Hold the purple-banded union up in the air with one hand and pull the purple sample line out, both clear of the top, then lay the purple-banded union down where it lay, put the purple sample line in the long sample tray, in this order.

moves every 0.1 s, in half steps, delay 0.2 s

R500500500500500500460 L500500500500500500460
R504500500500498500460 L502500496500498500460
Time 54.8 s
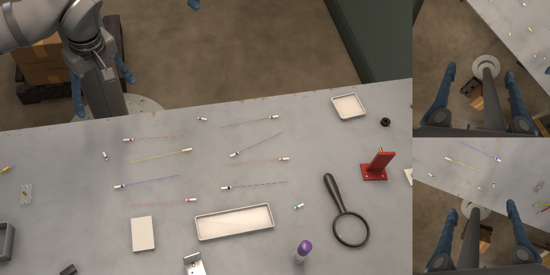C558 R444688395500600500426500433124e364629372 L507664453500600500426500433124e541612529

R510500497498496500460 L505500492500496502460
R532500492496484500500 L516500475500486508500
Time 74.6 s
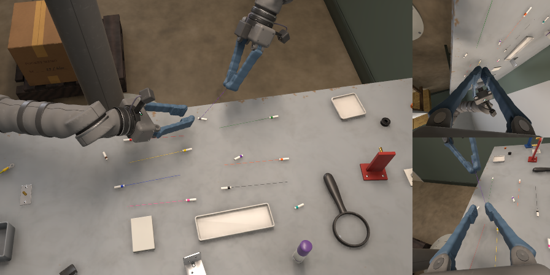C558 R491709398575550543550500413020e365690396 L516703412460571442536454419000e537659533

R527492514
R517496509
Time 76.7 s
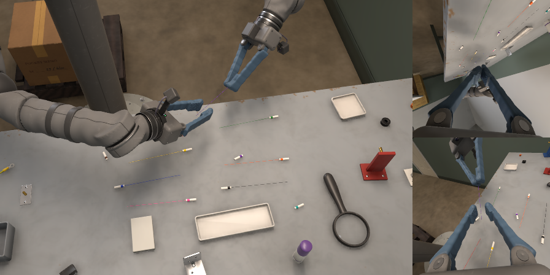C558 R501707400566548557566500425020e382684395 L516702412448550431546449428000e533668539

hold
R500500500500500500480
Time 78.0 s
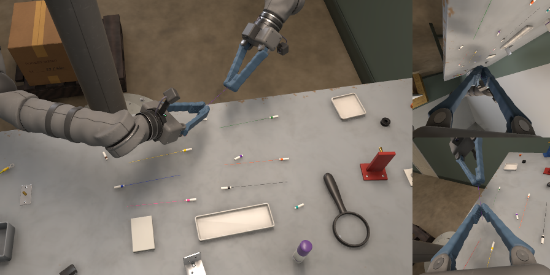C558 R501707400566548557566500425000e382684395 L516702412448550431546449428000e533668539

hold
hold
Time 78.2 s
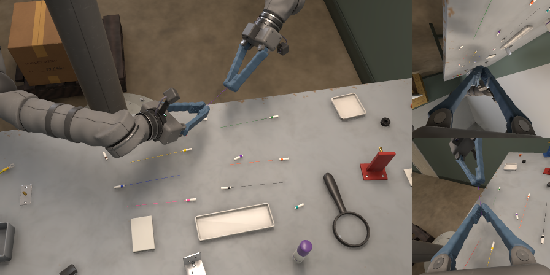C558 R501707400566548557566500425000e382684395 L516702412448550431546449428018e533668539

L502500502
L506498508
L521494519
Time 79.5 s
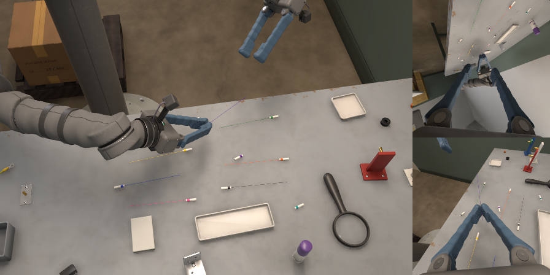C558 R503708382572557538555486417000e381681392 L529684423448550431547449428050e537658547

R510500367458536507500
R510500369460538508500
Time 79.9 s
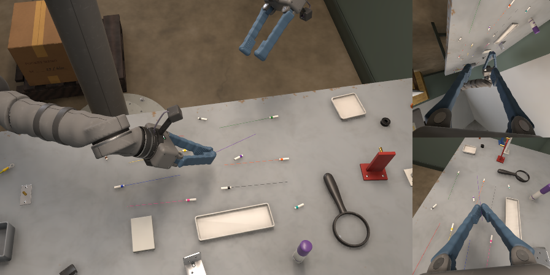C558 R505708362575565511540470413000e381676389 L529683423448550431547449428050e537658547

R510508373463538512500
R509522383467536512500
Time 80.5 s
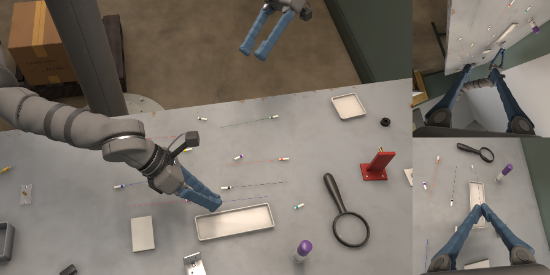C558 R508713335567569474519450416000e390672390 L529683423448550431546449428050e537658547

R500540492
R500524498
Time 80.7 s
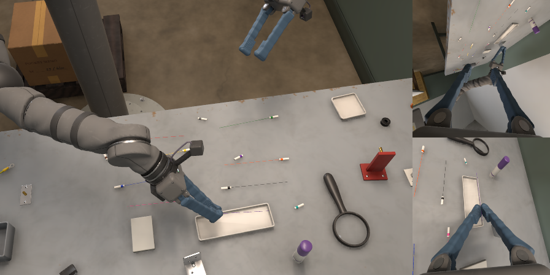C558 R508717332566569470517448416000e391672391 L529683423448550431546449428050e537658547

R500512500
hold
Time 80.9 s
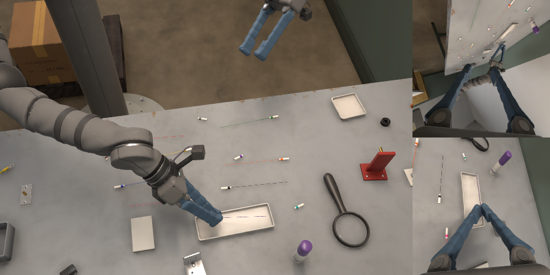C558 R508719332565569469516447417000e392673392 L529683423448550431546449428050e537658547

hold
hold
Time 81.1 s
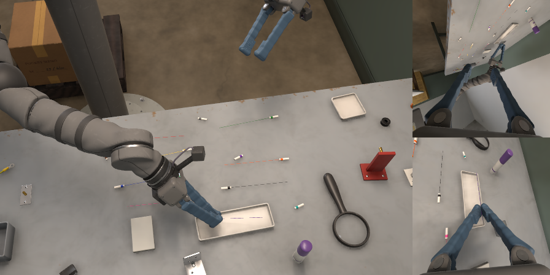C558 R508720332565569469516447417000e392673392 L529683423448550431547449428050e537658547

R500504502
R500508502
R502516502500502502500
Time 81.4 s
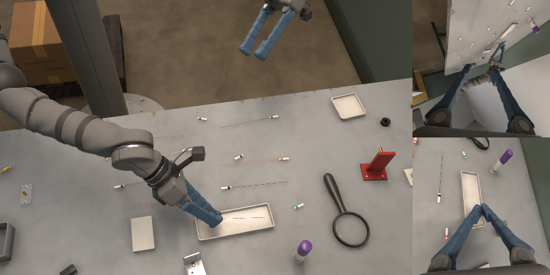C558 R508720332565569469516447417000e392673392 L529683423448550431547449428050e537658547

R502524504
R502530504500502504500
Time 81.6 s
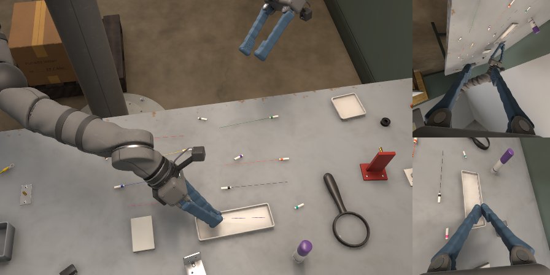C558 R508721332565569469516447417000e392674392 L529683423448550431547449428050e537658547

R500532502
R498528500498502504500
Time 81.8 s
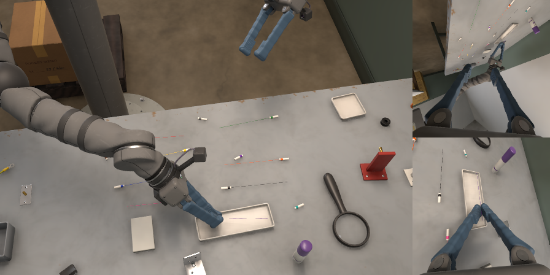C558 R508723333564570468516447417000e393674393 L529683423448550431547449428050e537658547

R500522500498504506500
R500514500499506508500
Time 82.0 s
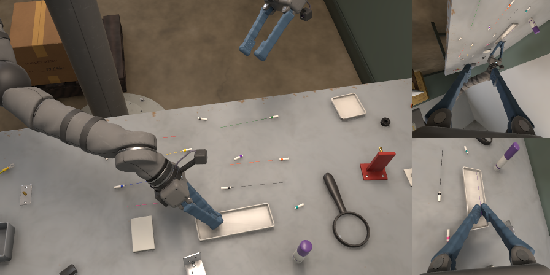C558 R508726332564570468516447417000e394674393 L529683423448550431547449428050e537658547

R500508498499506508500
R498502498499506510500
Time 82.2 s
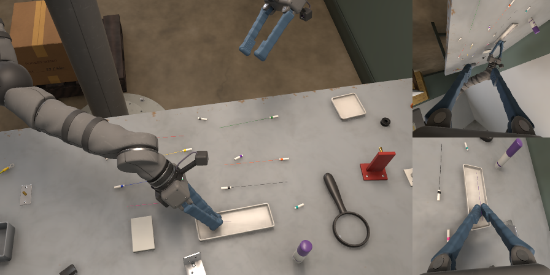C558 R508727333562571467516447417000e395674394 L529683423448550431546449428050e537658547

R498502498499508510500
R498500498499508512500
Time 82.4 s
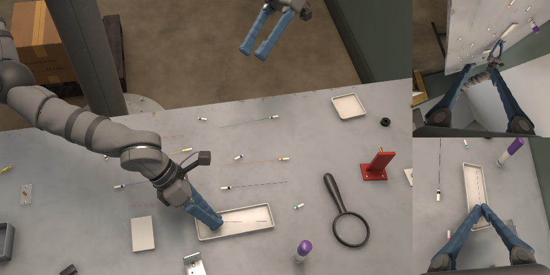C558 R508727332560572466516447417000e396674394 L529683423448550431547449428050e537658547

R500500500499506510500
R500500500499504508500
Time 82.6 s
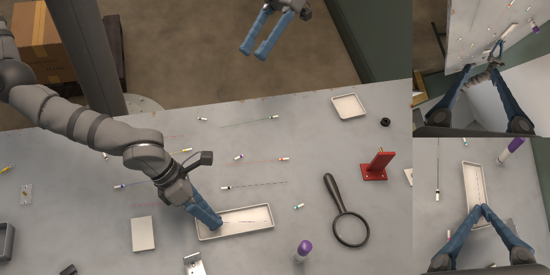C558 R508727332557574464516447416000e397673394 L529683423448550431546449428050e537658547

R500502500498504506500
hold
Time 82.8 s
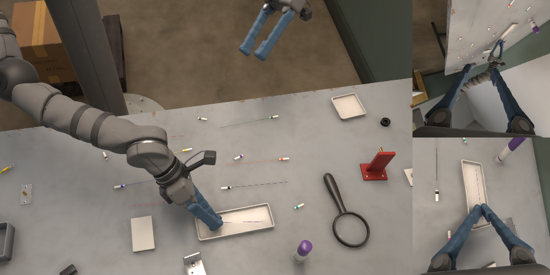C558 R508727332555575463516447416000e399672395 L529683423448550431547449428050e537658547

R500500500498502504500
R500500500
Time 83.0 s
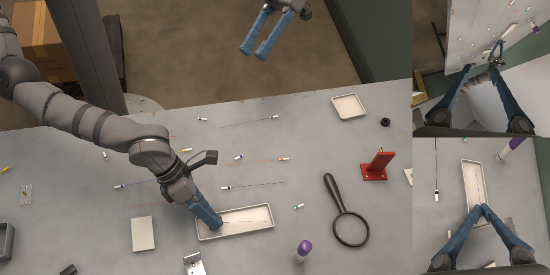C558 R508728332553576462516447417000e399672395 L529683423448550431547449428050e537658547

hold
hold
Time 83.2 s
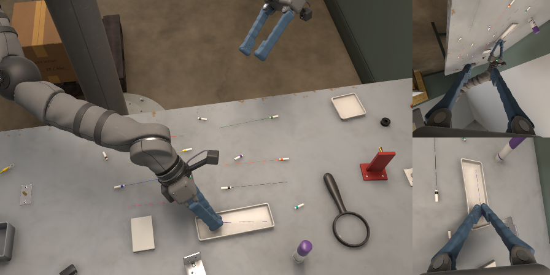C558 R508727332552576462516447417000e400672395 L529683423448550431547449428050e537658547

R500500500500500500510
R500500500500500500503
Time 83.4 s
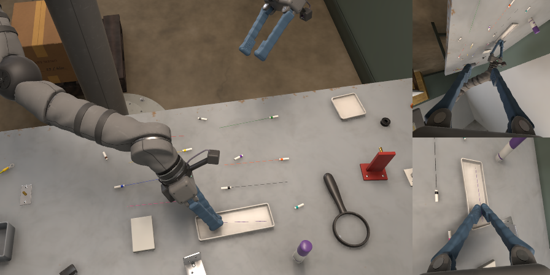C558 R508728332552576462516447417000e400672395 L529683423448550431547449428050e537658547

hold
R498496500
R496488502
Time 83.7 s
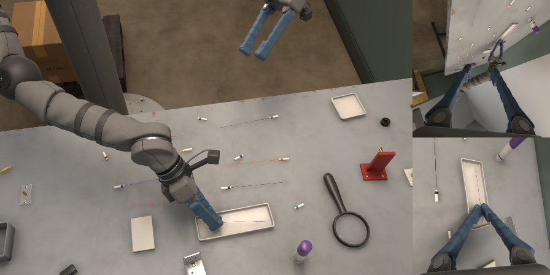C558 R508727332552576462516447417014e400672395 L529683423448550431547449428050e537658547

R492472504
R489454511
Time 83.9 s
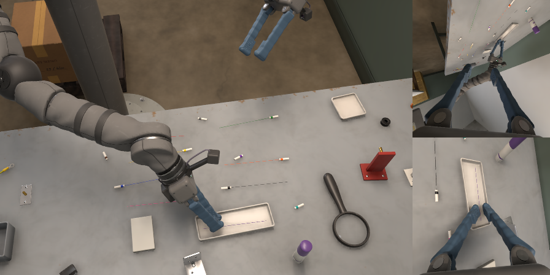C558 R508727332552576462516447417008e399672395 L529683423448550431547449428050e537658547

R481432519
R478414527
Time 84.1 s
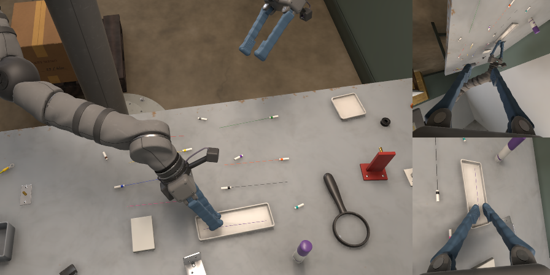C558 R507724333552576462516447417008e398672394 L529683423448550431547449428050e537658547

R472400538
R471394544502500500540
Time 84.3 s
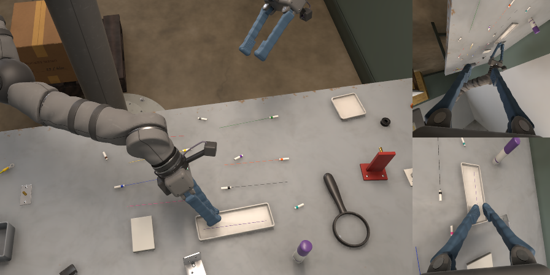C558 R505716335552576461516447417008e394672392 L529683423448550431547449428050e537658547

R471396546500500500540e462484474
R473402546500500500540e471482478
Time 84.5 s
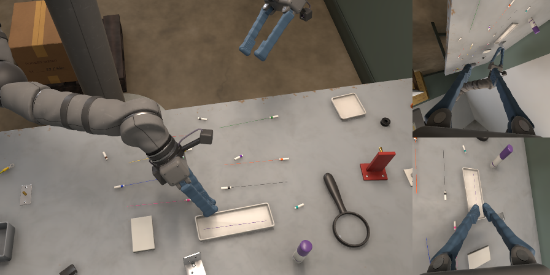C558 R503710338552576461516447417008e391672390 L529683423448550431547449428050e537658547

R478424535500500502540
R484448525502500502538
